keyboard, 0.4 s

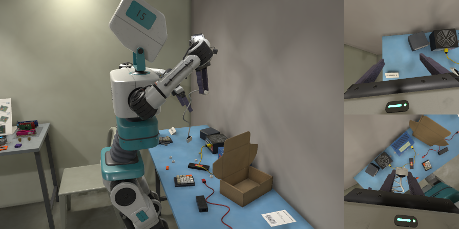R 160 370 1450, 13 99 -5, -54 3 -84, 43. L 85 575 1806, 43 89 15, 32 0 -95, 128. Base. Camera 784, -1 33 94, 100 2 0

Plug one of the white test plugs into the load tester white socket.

R> a3 f27 w52 i2 e16 j3 x10
